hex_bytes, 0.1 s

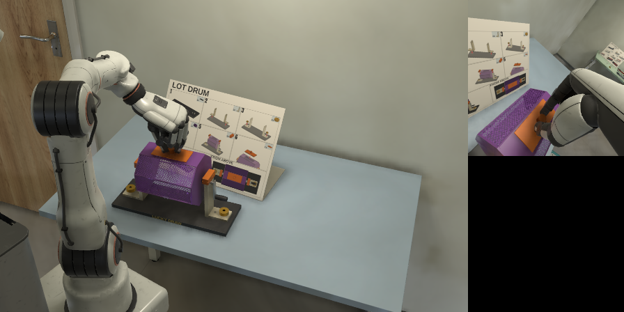R -166 881 1284, 3 100 5, 100 -3 -9, 6, tips 22 45 177, 23 81 179, 10 64 89, -15 61 79, -31 59 73. Base. Camera 1116, 1 58 82, 100 -1 0

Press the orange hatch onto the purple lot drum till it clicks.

800800800800800800FFF800800800800800800800800800800800800800800800800800800
